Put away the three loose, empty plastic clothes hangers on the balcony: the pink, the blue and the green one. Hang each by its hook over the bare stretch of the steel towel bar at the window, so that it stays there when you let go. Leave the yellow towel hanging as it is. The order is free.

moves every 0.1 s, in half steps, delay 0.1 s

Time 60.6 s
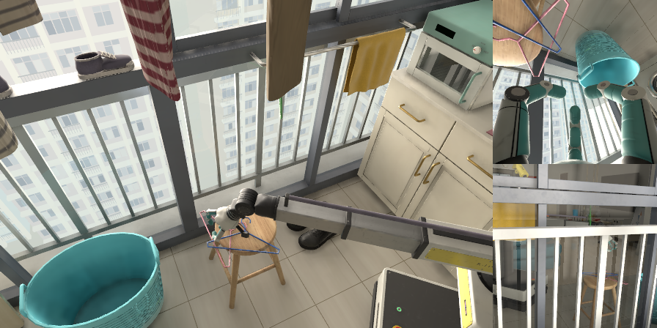C545 R471779426449585513421459454031t500477633i520512633m480512633e527727413

R500554500e498546501
R500556500e498546501
R500554500e498546501
R500554500e500546500
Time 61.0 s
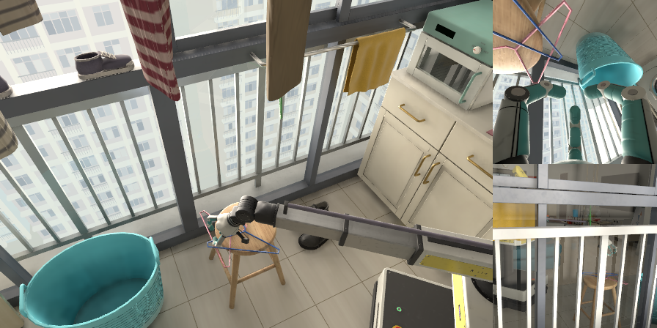C545 R471788426449585513421459454031t500477633i520512633m480512633e527737413

R500556500e498546501
R500554500e498546501
R500554500e498546501
R500554500e498546501
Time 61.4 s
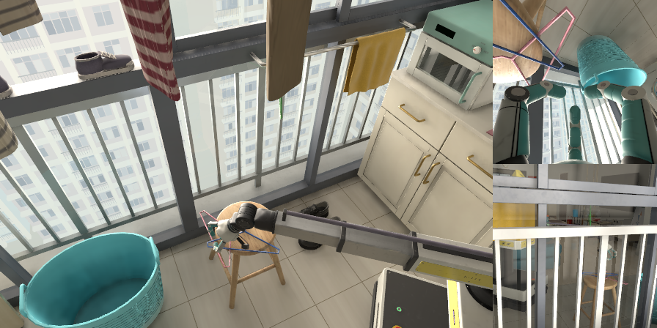C545 R471798426449585513421459454031t500477633i520512633m480512633e527747413

R500552500e500546500
R500546500e504546500
R500536500e506540499
R500522500e503526498
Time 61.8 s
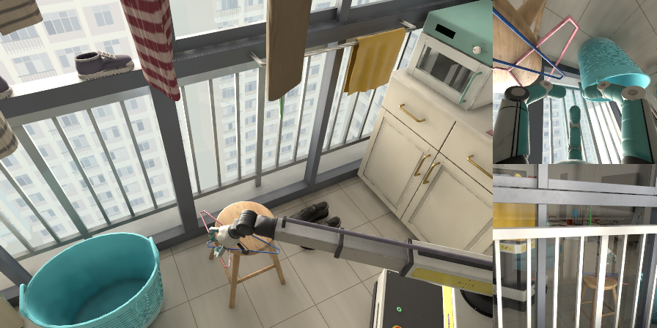C545 R471808427447584514422458454031t500477633i520512633m480512633e528756413

R500510500e500510500
R500502500
hold
hold
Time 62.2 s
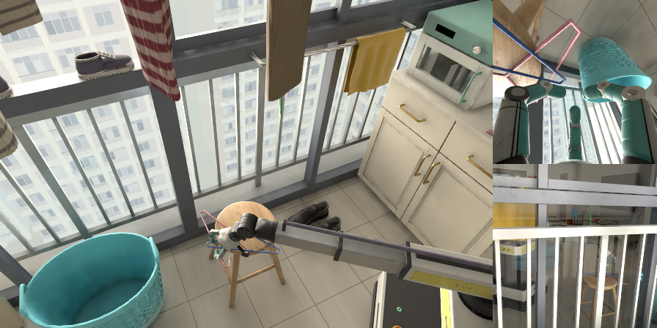C545 R471809427447584514422458454031t500477633i520512633m480512633e528758413

hold
R498506501499500494500
R497512499497500488500
R494522501495500480500
R494526501491500470500
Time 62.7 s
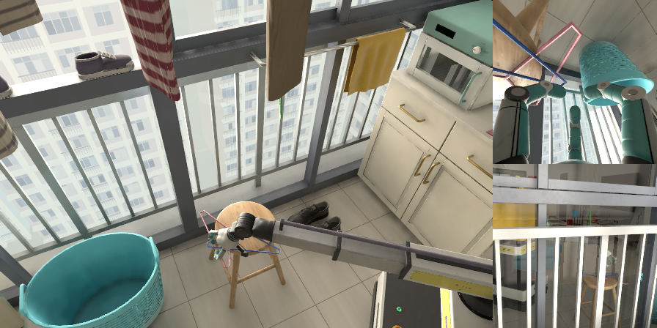C545 R470812426454588512419464455031t500477633i520512633m480512633e523758414

R494530501490500464500
R496526500489500462500
R498522501489502462500
R501516502489502462500
